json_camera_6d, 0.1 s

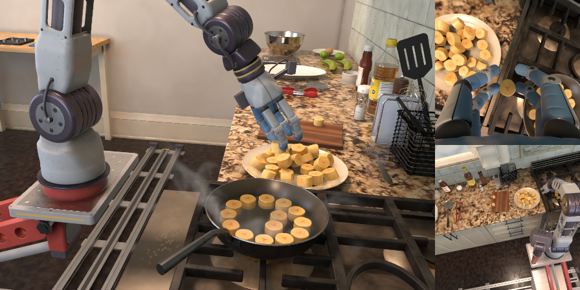R 144 -17 858, 49 81 32, 24 23 -94, 26, tips 18 -21 147, 18 21 147, -18 21 147, -18 -22 146. Base. Camera 1398, 3 -92 -40
{"arm": {"position": [0.144, -0.017, 0.858], "rotation": [0.838, -0.540, 0.079, 0.239, 0.232, -0.943], "gripper": 0.026, "thumb": [0.018, -0.021, 0.147], "index": [0.018, 0.021, 0.147], "middle": [-0.018, 0.021, 0.147], "ring": [-0.018, -0.022, 0.146]}, "base": [0.000, 0.000, 0.000]}

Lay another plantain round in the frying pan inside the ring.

{"arm": {"position": [0.124, 0.005, 0.806], "rotation": [0.829, -0.547, 0.115, 0.265, 0.204, -0.942], "gripper": 0.026, "thumb": [0.018, -0.021, 0.147], "index": [0.018, 0.021, 0.147], "middle": [-0.018, 0.017, 0.145], "ring": [-0.018, -0.018, 0.145]}, "base": [0.000, 0.000, 0.000]}
